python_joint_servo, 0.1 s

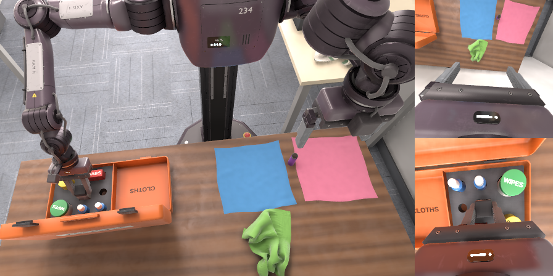R joints 98 100 -123 102 -44 -6 87, 406 -522 66, 38 0 -93, 1 -100 0, 36. L joints 148 -2 -146 63 -85 75 125, 537 117 493, 0 0 -100, 0 100 0, 110. Torso joints 763. Base. Camera 770 -135 939, -50 5 -86, 12 99 -2
right.servo_j([1.719, 1.751, -2.145, 1.776, -0.764, -0.109, 1.527])
right.gripper.move(0.036)
left.servo_j([2.586, -0.040, -2.555, 1.097, -1.485, 1.302, 2.189])
left.gripper.move(0.110)
torso.move(0.763)
base.move(0.000, 0.000, 0.000)

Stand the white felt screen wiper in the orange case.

right.servo_j([1.710, 1.739, -2.158, 1.768, -0.742, -0.108, 1.530])
right.gripper.move(0.033)
